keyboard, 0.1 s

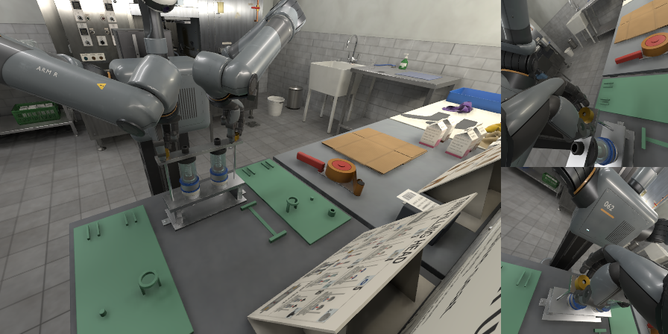R -213 288 505, -5 100 0, -25 -2 97, 36, tips 17 21 123, 26 73 124, 6 73 125, -13 40 67. L -38 289 621, 0 100 1, -22 1 -98, 36, tips 17 -21 123, 26 -73 125, 6 -73 125, -13 -40 67. Base. Camera 527, 2 55 84, 100 -4 0

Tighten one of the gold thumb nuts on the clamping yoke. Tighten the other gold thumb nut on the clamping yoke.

R> r1 w1 q11 x1 L> a1 q11 x1
